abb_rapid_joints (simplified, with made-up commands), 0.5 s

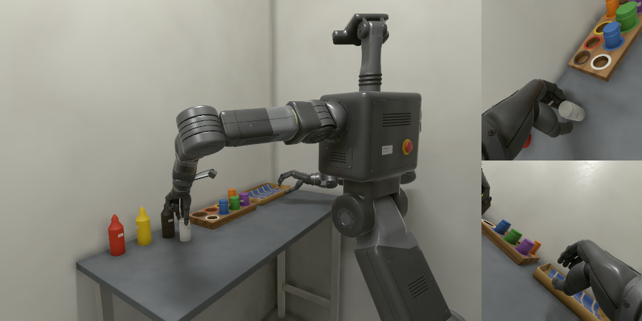R joints 21 42 -48 98 0 7 42, 492 -84 93, 55 54 -64, 45 45 77, 31, tips 15 24 124, 21 70 125, 4 70 125, -12 71 122, -28 73 109. L joints 56 90 -83 105 68 -29 22, 397 467 83, -1 0 -100, -100 9 1, 50, tips 15 -14 125, 24 -79 126, 6 -79 126, -10 -40 66, -22 -39 59. Torso joints 392. Base. Camera -572 827 448, 84 -53 -16, -54 -84 -3
T_ROB_R: MoveAbsJ [20.6,41.7,-47.9,98.0,0.4,6.6,41.9], v10, fine, tool0;
T_ROB_R: g_MoveTo 31.5;
T_ROB_R: Set_thumb [15.1,23.5,124.2];
T_ROB_R: Set_index [21.1,70.0,125.0];
T_ROB_R: Set_middle [4.1,70.0,125.1];
T_ROB_R: Set_ring [-12.0,70.5,121.8];
T_ROB_R: Set_little [-28.0,72.9,109.1];
T_ROB_L: MoveAbsJ [56.1,89.6,-82.6,104.8,67.9,-29.4,22.3], v10, fine, tool0;
T_ROB_L: g_MoveTo 50.2;
T_ROB_L: Set_thumb [14.6,-14.1,124.6];
T_ROB_L: Set_index [23.7,-79.3,125.9];
T_ROB_L: Set_middle [6.2,-79.3,125.6];
T_ROB_L: Set_ring [-9.8,-40.0,66.2];
T_ROB_L: Set_little [-21.6,-39.2,59.2];
Set_torso [391.6];
Set_base [0.0,0.0,0.0];

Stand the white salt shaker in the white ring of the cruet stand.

T_ROB_R: g_MoveTo 31.2;
T_ROB_R: Set_thumb [15.2,23.4,124.2];
T_ROB_R: Set_index [21.1,69.7,125.2];
T_ROB_R: Set_middle [4.1,70.8,125.1];
T_ROB_R: Set_ring [-12.1,70.9,121.8];
T_ROB_R: Set_little [-27.9,72.7,109.0];
T_ROB_L: MoveAbsJ [54.6,88.2,-83.6,103.5,65.2,-27.2,24.4], v40, fine, tool0;
T_ROB_L: g_MoveTo 50.6;
T_ROB_L: Set_thumb [14.7,-14.5,124.7];
T_ROB_L: Set_index [23.6,-78.7,126.0];
T_ROB_L: Set_middle [6.2,-79.1,125.6];
T_ROB_L: Set_ring [-9.9,-40.2,65.6];
T_ROB_L: Set_little [-21.3,-39.0,59.6];
Set_base [0.0,0.1,0.0];
